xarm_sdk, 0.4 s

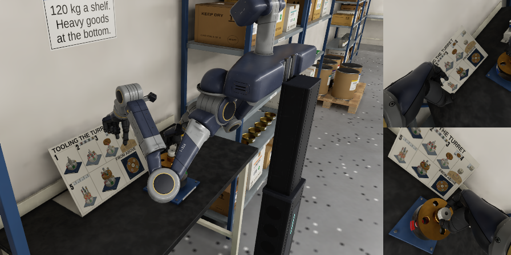R 363 87 192, -1 0 -100, 100 9 0, 18, tips 16 24 125, 16 68 125, 6 44 63, -10 42 56, -22 42 51. L 405 331 341, 0 0 -100, -97 26 0, 24, tips 15 -19 125, 15 -74 125, 6 -43 74, -10 -40 66, -21 -39 60. Base. Camera -391 1029 892, 51 -74 -44, -81 -58 2
right.set_servo_cartesian([362.9, 86.6, 191.7, -179.7, -0.3, 95.4])
right.set_gripper_position(157)
right.move_thumb(15.8, 23.7, 124.5)
right.move_index(15.6, 68.3, 125.4)
right.move_middle(6.4, 44.4, 63.0)
right.move_ring(-10.4, 42.3, 56.1)
right.move_little(-21.7, 41.6, 51.1)
left.set_servo_cartesian([404.9, 331.4, 341.4, 179.9, -0.1, -105.0])
left.set_gripper_position(214)
left.move_thumb(15.1, -19.4, 124.6)
left.move_index(15.1, -73.9, 125.1)
left.move_middle(6.1, -43.3, 74.2)
left.move_ring(-10.0, -40.2, 65.8)
left.move_little(-21.0, -39.2, 59.6)
base.move(0.0, 0.0, 0.0)

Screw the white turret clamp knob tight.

right.set_servo_cartesian([363.1, 85.5, 190.9, -179.6, -0.1, 116.7])
right.set_gripper_position(207)
right.move_thumb(15.7, 19.4, 124.6)
right.move_index(15.4, 73.0, 125.4)
right.move_ring(-10.6, 42.5, 55.9)
right.move_little(-21.1, 41.1, 51.3)
left.set_servo_cartesian([404.9, 331.1, 341.5, 179.9, -0.1, -105.0])
left.move_thumb(15.2, -18.8, 124.5)
left.move_index(15.1, -73.6, 125.0)
left.move_middle(5.7, -43.7, 73.5)
left.move_ring(-10.1, -40.2, 65.9)
left.move_little(-20.7, -39.2, 59.7)
base.move(0.1, 0.0, 0.0)
